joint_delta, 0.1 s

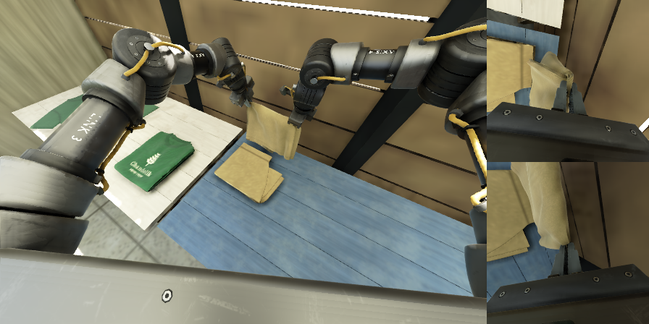R joints 107 15 -111 86 -71 -12 99, 672 -164 1095, 47 -12 -88, 76 -45 47, 4. L joints 103 -1 -127 47 -37 19 35, 791 39 1094, 47 -28 -84, 72 -43 54, 7. Torso joints 822. Base. Head 5 52. Camera 125 6 1511, 61 5 -79, 9 -100 0

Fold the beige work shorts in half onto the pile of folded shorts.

R486502498517505477516496 L492514507529509470501494 B500500500
